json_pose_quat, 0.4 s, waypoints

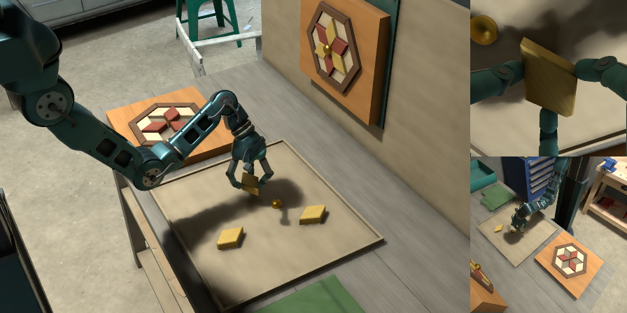R 543 21 72, 0 0 -100, -52 85 0, 50, tips 0 -32 152, 30 17 152, -29 16 151. Base. Camera 43 -1060 1098, 31 72 -62, 90 -43 -6
{"arm": {"position": [0.543, 0.021, 0.072], "rotation": [0.001, -0.272, 0.962, 0.000], "gripper": 0.050, "thumb": [0.000, -0.032, 0.152], "index": [0.030, 0.017, 0.152], "middle": [-0.029, 0.016, 0.151]}, "base": [0.000, 0.000, 0.000]}

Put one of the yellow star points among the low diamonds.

{"arm": {"position": [0.533, 0.128, 0.092], "rotation": [0.004, -0.459, 0.888, -0.008], "gripper": 0.035, "thumb": [0.000, -0.026, 0.150], "index": [0.020, 0.012, 0.149], "middle": [-0.020, 0.012, 0.148]}}
